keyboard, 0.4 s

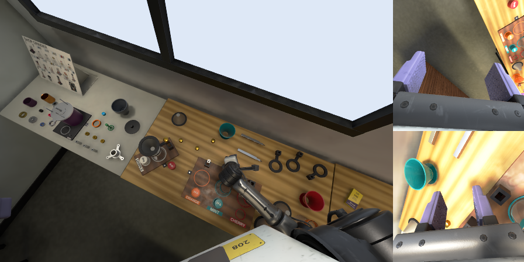R 196 790 139, 33 82 47, 30 38 -88, 42. L -438 340 -52, 0 100 0, 94 0 34, 94. Base. Head -20 69. Camera 962, 0 93 36, 100 0 0

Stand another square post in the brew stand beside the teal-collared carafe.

R> d57 f13 w16 k4 e9 j13
